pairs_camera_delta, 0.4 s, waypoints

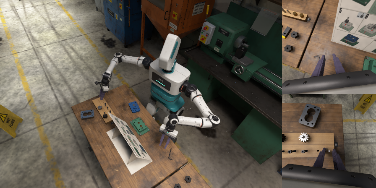R -385 30 1796, -32 72 61, -41 -69 60, 30. L 169 391 1418, -21 84 50, -86 -41 32, 32. Base. Camera 2310, 4 -66 -75

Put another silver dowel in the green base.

R: position x=+0 y=-1 z=-1 rotation rx=+0.0 ry=-0.1 rz=+0.1 grip=-30 | L: position x=+0 y=+0 z=+0 | base forward=+0 left=+0 turn_left=+0.0
